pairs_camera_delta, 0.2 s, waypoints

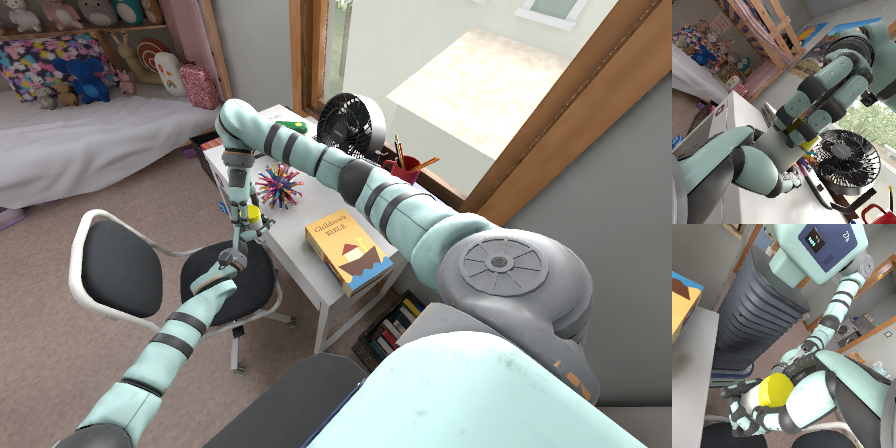R -208 -22 572, -7 63 77, -6 77 -64, 40, tips 24 12 104, 18 66 105, 2 62 104. L -175 -9 622, 83 -44 35, 56 66 -50, 0, tips 13 -30 105, 18 -40 95, 5 -31 86. Camera 1337, 10 -61 -79

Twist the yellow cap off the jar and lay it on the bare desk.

R: position x=+1 y=-2 z=-2 rotation rx=-0.3 ry=+0.2 rz=+0.5 grip=+3 thumb thumb_x=+0 thumb_y=-1 thumb_z=+0 index index_x=+0 index_y=+1 index_z=+0 middle middle_x=+0 middle_y=+2 middle_z=+0 | L: position x=-2 y=+2 z=+1 rotation rx=-1.0 ry=-1.2 rz=+0.5 grip=+1 thumb thumb_x=+2 thumb_y=-22 thumb_z=-7 index index_x=-2 index_y=+6 index_z=-3 middle middle_x=+1 middle_y=+7 middle_z=-6
